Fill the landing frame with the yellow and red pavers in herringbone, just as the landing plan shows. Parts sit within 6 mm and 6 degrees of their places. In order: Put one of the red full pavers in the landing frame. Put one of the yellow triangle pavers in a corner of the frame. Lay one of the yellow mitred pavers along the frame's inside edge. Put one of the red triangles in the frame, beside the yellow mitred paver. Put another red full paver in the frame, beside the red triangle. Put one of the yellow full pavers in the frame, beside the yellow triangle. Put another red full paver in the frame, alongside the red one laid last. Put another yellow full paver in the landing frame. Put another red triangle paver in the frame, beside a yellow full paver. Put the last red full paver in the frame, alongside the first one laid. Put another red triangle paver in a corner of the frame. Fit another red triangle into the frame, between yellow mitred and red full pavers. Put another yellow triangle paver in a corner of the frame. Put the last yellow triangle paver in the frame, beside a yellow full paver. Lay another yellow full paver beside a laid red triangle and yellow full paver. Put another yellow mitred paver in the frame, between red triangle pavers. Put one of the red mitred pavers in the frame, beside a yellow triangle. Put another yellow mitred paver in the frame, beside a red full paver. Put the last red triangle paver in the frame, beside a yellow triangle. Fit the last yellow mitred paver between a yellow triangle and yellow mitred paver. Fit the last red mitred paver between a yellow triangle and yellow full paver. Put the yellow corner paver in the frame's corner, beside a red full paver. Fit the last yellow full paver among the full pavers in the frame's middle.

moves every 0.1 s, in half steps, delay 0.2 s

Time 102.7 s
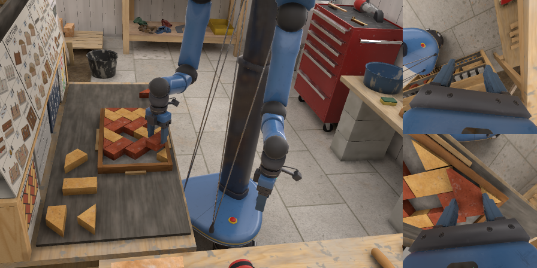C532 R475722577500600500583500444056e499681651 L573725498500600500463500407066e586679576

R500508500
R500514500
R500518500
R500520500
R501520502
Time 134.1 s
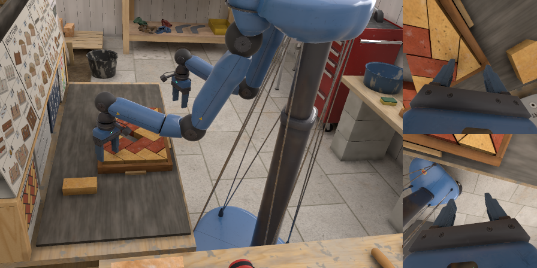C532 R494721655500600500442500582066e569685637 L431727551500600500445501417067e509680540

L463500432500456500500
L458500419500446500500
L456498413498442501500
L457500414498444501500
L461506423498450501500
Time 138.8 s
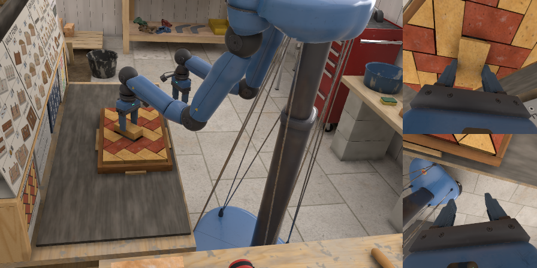C532 R494721655501600500442500582066e569685637 L443722596500600500444500417056e510679554

L502512499
L502518499
L500520500
L500520500
L502516499
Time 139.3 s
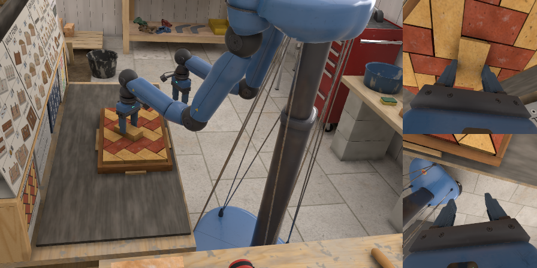C532 R494721655501600500442500582066e569685637 L443725596500600500444500417056e511679554

L503512500
hold
hold
hold
L500500500500502500510
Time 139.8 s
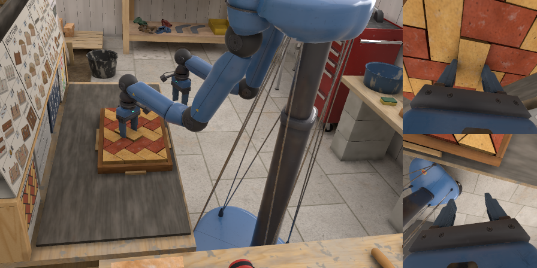C532 R494721655501600500442500582066e569685637 L443730596500600500444500417056e511679553

hold
hold
L502496499
hold
hold
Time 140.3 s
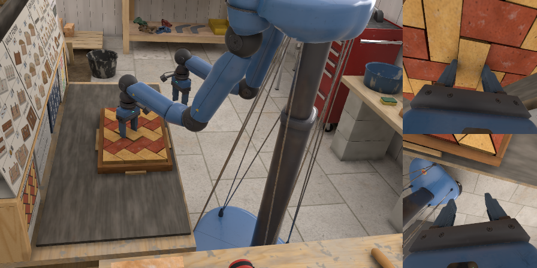C532 R494721655500600500442500582066e569685637 L443730596500600500443500418060e511679553

L500494500
L500480500
L503468488500498500500
L509460467500494500500
L515466439500492500500
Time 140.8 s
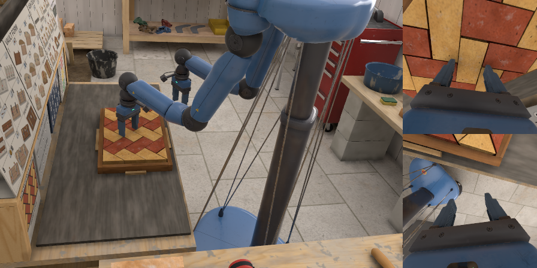C532 R494721655500600500442500582066e569685637 L443727595500600500444500417066e511679553

L520482413500488500500
L526496395500486500500
L527502386499486498500
L528502385499484498500
L528500385498484501500
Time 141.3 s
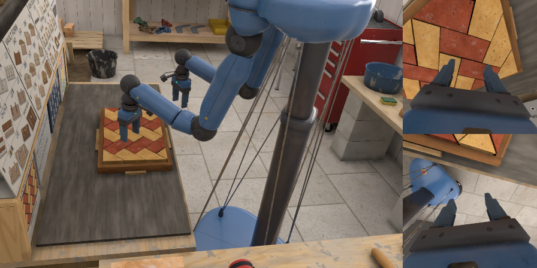C532 R494721655500600500442500582066e569685637 L449721573499600501452500412066e519683545

L527500383497484500500
L527500383499484498500
L525500390499484498500
L522502403497486500500
L517502422497490500500
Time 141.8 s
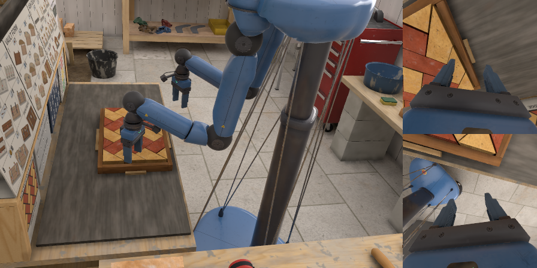C532 R494721655500600500442500582066e569685637 L457721541500600501467501406066e532685536

L511500447498494501500
L506500469500496500500
L503500488499498498500
hold
hold
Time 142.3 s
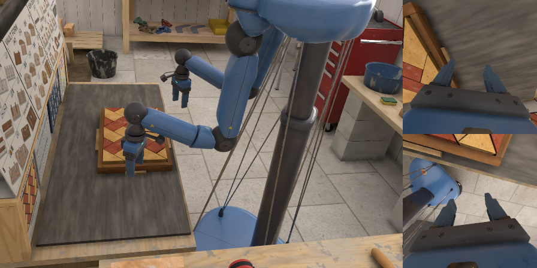C532 R494721655500600500442500582066e569685637 L460721526500600501474501404066e536686535

hold
hold
hold
hold
hold
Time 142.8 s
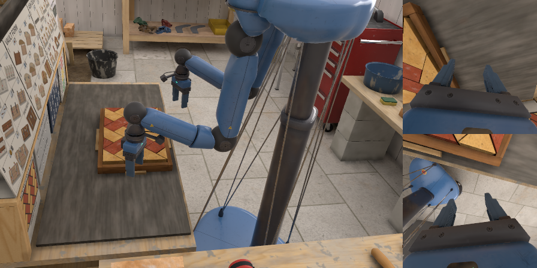C532 R494721655500600500442500582066e569685637 L460721526500600500474500404066e536686535

hold
hold
hold
hold
hold
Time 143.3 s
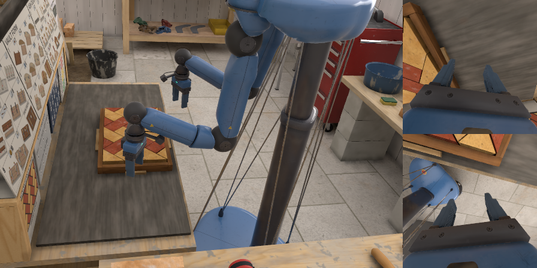C532 R494721655500600500442500582066e569685637 L460721526500600500474500404066e536686535

done
